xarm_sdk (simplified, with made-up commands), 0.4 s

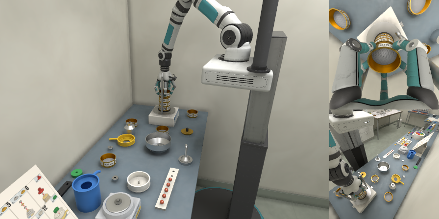R 506 -215 215, 0 0 -100, 99 15 0, 74, tips 0 -44 146, 43 -14 146, 27 37 146, -27 37 146, -42 -14 147. Base. Camera -49 1170 749, 34 -85 -41, -93 -38 1
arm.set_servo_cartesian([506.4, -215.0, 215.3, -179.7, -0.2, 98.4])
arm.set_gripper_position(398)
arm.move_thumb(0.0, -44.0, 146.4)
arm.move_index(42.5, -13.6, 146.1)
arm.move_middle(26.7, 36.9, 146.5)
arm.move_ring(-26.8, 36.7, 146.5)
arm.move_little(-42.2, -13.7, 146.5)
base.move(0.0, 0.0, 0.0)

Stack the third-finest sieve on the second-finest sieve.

arm.set_servo_cartesian([506.6, -215.0, 207.2, -180.2, 0.0, 98.4])
arm.set_gripper_position(319)
arm.move_thumb(0.0, -33.0, 142.8)
arm.move_index(27.5, -9.0, 141.5)
arm.move_middle(16.0, 24.7, 142.5)
arm.move_ring(-16.7, 24.6, 142.4)
arm.move_little(-26.2, -8.8, 141.8)
base.move(0.1, 0.0, 0.0)
